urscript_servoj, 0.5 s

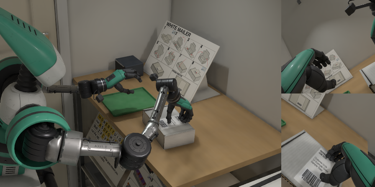R joints 88 20 -63 77 54 -78 41, 663 -30 902, -10 11 -99, 98 19 -8, 45, tips 15 16 124, 21 77 126, 4 74 124, -13 78 121, -27 80 109. L joints 27 56 -28 136 -26 -53 74, 575 181 972, 85 -2 -53, -53 2 -85, 45, tips 14 -17 124, 21 -77 125, 4 -77 125, -13 -77 121, -27 -80 109. Torso joints 167. Base. Camera -95 -1323 1834, 37 80 -48, 91 -41 2
servoj([1.5352, 0.3555, -1.0934, 1.3355, 0.9489, -1.3601, 0.7103]) # right
rq_move(137) # right
set_thumb([0.015, 0.016, 0.124]) # right
set_index([0.021, 0.077, 0.126]) # right
set_middle([0.004, 0.074, 0.124]) # right
set_ring([-0.013, 0.078, 0.121]) # right
set_little([-0.027, 0.080, 0.109]) # right
servoj([0.4633, 0.9739, -0.4919, 2.3725, -0.4530, -0.9182, 1.2976]) # left
rq_move(135) # left
set_thumb([0.014, -0.017, 0.124]) # left
set_index([0.021, -0.077, 0.125]) # left
set_middle([0.004, -0.077, 0.125]) # left
set_ring([-0.013, -0.077, 0.121]) # left
set_little([-0.027, -0.080, 0.109]) # left
set_torso([0.167])
set_base([0.000, 0.000, 0.0000])

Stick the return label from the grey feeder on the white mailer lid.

servoj([1.5320, 0.5120, -1.0217, 1.4987, 1.0130, -1.4056, 0.7110]) # right
rq_move(91) # right
set_thumb([0.015, 0.009, 0.124]) # right
set_index([0.021, 0.085, 0.126]) # right
set_middle([0.004, 0.086, 0.125]) # right
set_ring([-0.013, 0.086, 0.121]) # right
set_little([-0.027, 0.085, 0.109]) # right
servoj([0.4642, 0.9743, -0.4920, 2.3763, -0.4519, -0.9211, 1.2954]) # left
set_thumb([0.015, -0.017, 0.124]) # left
